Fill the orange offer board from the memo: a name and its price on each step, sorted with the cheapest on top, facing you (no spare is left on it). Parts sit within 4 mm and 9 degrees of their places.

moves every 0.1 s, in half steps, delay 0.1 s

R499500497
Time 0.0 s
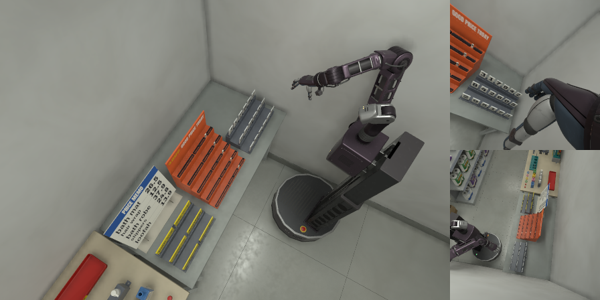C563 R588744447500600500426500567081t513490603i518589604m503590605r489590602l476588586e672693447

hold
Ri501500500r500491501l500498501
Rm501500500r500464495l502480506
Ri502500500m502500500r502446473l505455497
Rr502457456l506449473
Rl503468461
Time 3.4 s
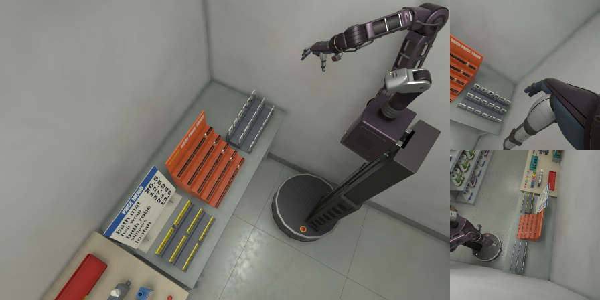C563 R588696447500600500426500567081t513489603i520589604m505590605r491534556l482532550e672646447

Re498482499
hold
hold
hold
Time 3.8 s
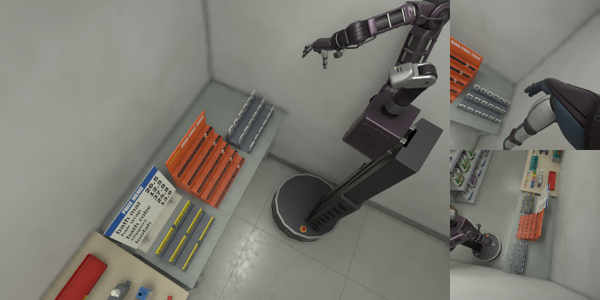C563 R588693447500600500426500567081t513489603i520589604m505590605r491534556l482532550e672641447

hold
B501502502
B506509510
B513519522
B520531535
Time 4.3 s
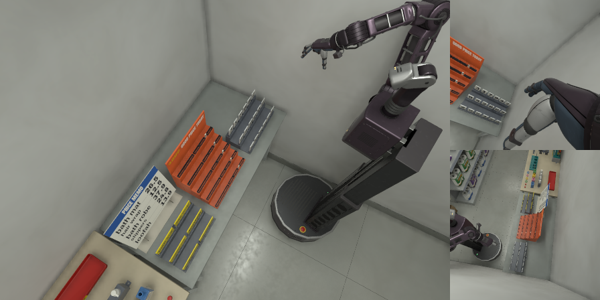C563 R584693444499600500424500565081t513489603i520589604m505590605r491534556l482532550e665642446

B526541546
B531548554
B533552559
R502498501 B534555562
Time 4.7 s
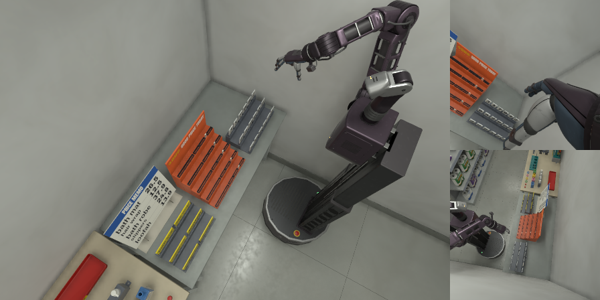C563 R550693424500600500415500552081t513489603i520589604m505590605r491534556l482532550e632641439

B534555561
B532552558
B530547554
B525540546
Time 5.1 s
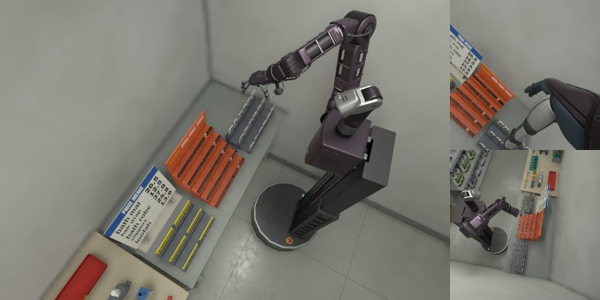C563 R522693400500600500408500539081t513489603i520589604m505590605r491534556l482532550e605642430

B520531535
B513520523
B506508510
hold
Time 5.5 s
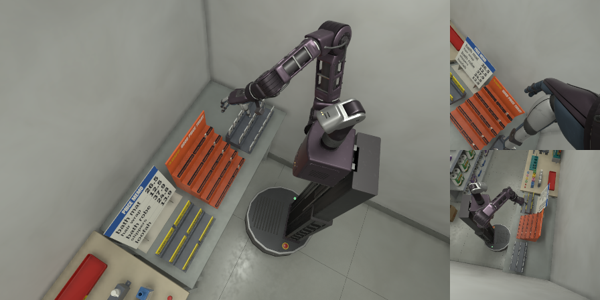C563 R506693382500600500405500530081t513489603i520589604m505590605r491534556l482532550e584642419

hold
hold
hold
hold
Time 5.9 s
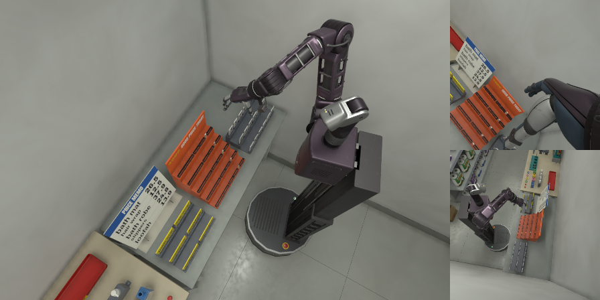C563 R509693385500600500405500530081t513489603i520589604m505590605r491534556l482532550e584642419

hold
hold
hold
hold
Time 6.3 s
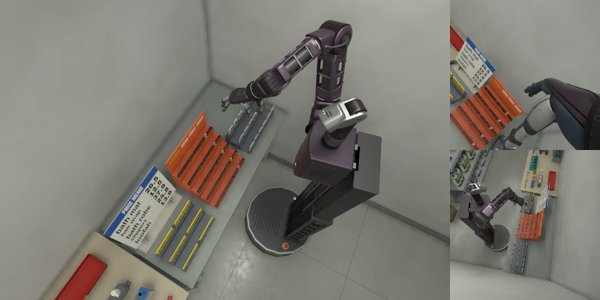C563 R508693384500600500405500530081t513489603i520589604m505590605r491534556l482532550e584642419

hold
hold
R498502493498500499500
R498506487496498499500
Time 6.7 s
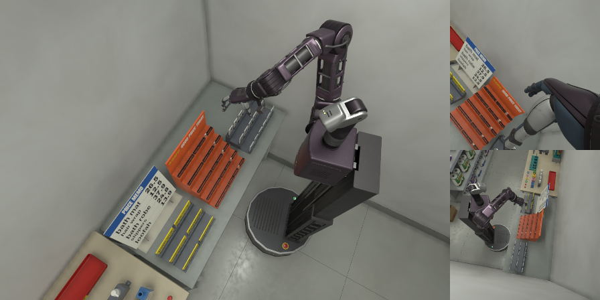C563 R508693384500600500405500530081t513489603i520589604m505590605r491534556l482532550e584642419

R498512480493498496500
R496516473487498494500
R497520465484496492500e472512516
R497524459480496491500e464516520
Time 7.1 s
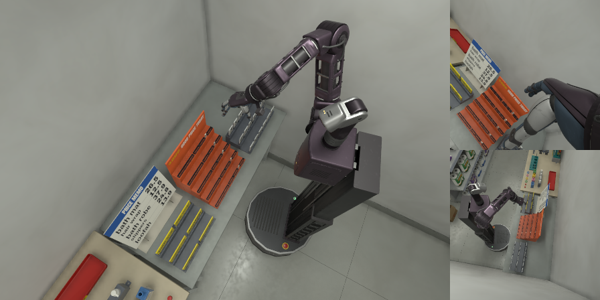C563 R508695380503600493404505529081t513489603i520589604m505590605r491534556l482532550e581642420

R499528453477496488500e460518520
R501528448473496487500e458522520
R506528439468494483500e453526522
R509526435464496482500e448532525
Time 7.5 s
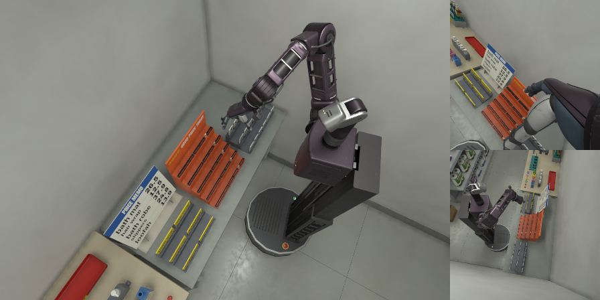C563 R508702368514595473405520522081t513489603i520589604m505590605r491534556l482532550e571647424

R512524432461498479500e445538526
R515520429458498475500e440546529
R517514430454500472500e440552529
R520504429449502468500e439560530
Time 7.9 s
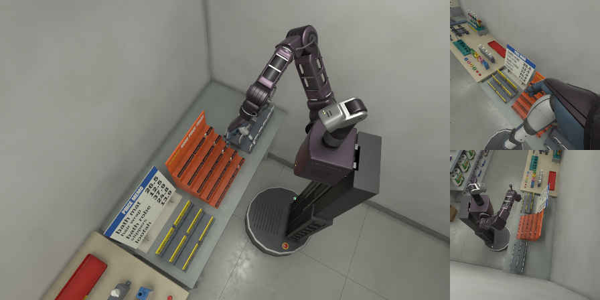C563 R512705353529580447410541512081t513489603i520589604m505590605r491534556l482532550e559656430

R522496434447502463500e441568531
R523486438446504461500e441576533
R520476446444506458500e445584532
R515466456442508453500e449592532
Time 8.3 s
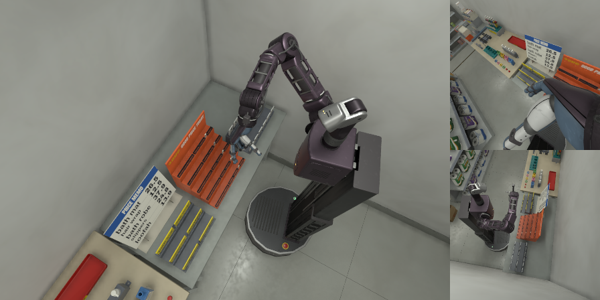C563 R516703341543549425422563497081t513489603i520589604m505590605r491534556l482532550e550666434

R508456469439510448500e456600532
R500452481439512444500e461606529
R492456493439514436500e467616525
R482466504440516425500e474624521
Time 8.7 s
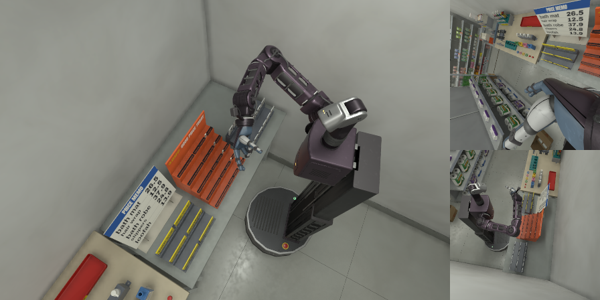C563 R517692336545496411449581471081t513489603i520589604m505590605r491534556l482532550e541686440

R472476514440516415500e485626518
R462484525440514408500e495628515
R453492539441514405500e508634513
R444504553443512405500e519634506
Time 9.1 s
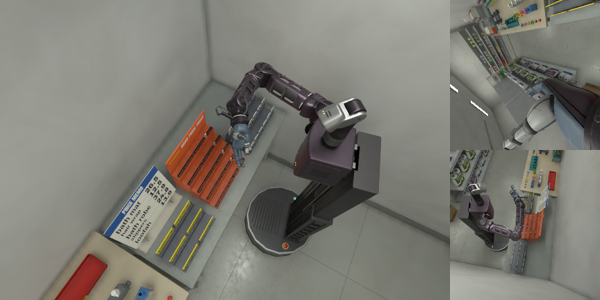C563 R509685341514440421495579439081t513489603i520589604m505590605r491534556l482532550e537711444

R437522561443510405500e529630501
R434538571442508403500e542630499
R434556579440508402500e554624495
R436574584441508405500e566616492
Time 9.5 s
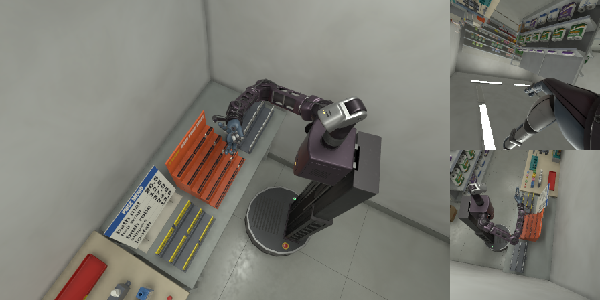C563 R492691358452424457534529411081t513489603i520589604m505590605r491534556l482532550e546743445

R444594587439506404500e576610487
R454610588439506406500e585602486
R465628587436506407500
R478638585437506412500
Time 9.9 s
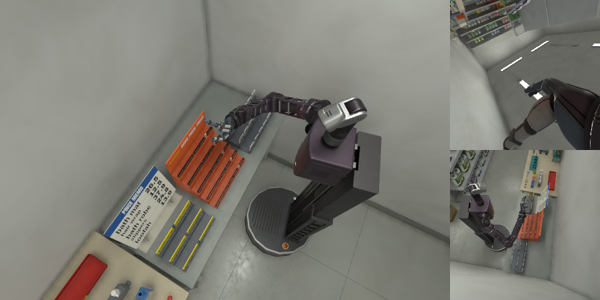C563 R480715379409461486529465411081t513489603i520589604m505590605r491534556l482532550e563764443

R494646580437508416500
R509652581439512418500
R520652591443520424500
R531650603451528433500
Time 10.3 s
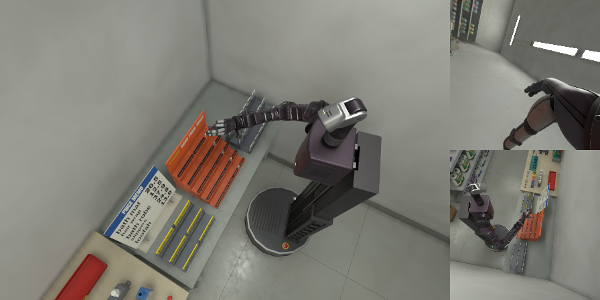C563 R480743394400509498495427432081t513489603i520589604m505590605r491534556l482532550e579774440

R543650611456534437500
R558644610461536441500e606506485
R573638604463536446500
R585628598466536449500
